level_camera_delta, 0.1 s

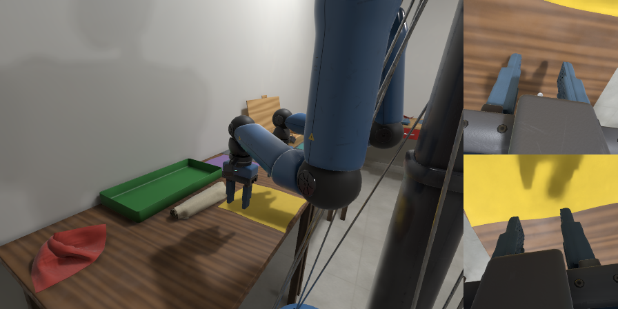R 192 374 878, 0 100 0, -84 0 54, 44. L 35 368 653, -1 100 -1, 84 0 -54, 44. Base. Camera 456, 1 32 95, 100 -4 0

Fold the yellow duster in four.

R499510499 L522506525501500499500 B500500500
